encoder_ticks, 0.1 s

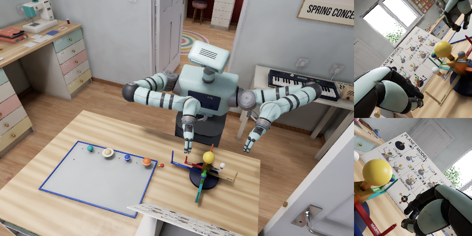R joints 115 48 -73 120 82 -105 124, 537 4 147, 34 5 -94, 93 15 34, 6, tips 13 30 104, 20 49 105, 5 48 105. L joints 65 119 -31 140 90 -45 65, 469 255 171, 33 -11 -94, -90 28 -34, 0, tips 13 -35 104, 20 -42 105, 5 -41 105. Torso joints 134. Base. Camera 1153 86 888, -72 -17 -67, -28 96 7
3353,2593,1212,3414,2981,848,3464,6,13,30,104,20,49,105,5,48,105,2792,3407,1693,3646,3070,1536,2793,0,13,-35,104,20,-42,105,5,-41,105,134,0,0,2048

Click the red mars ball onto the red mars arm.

3353,2600,1215,3412,2991,853,3447,8,12,27,104,20,52,105,5,52,105,2792,3407,1693,3646,3070,1535,2793,0,13,-38,103,19,-40,104,5,-39,104,134,0,0,2048
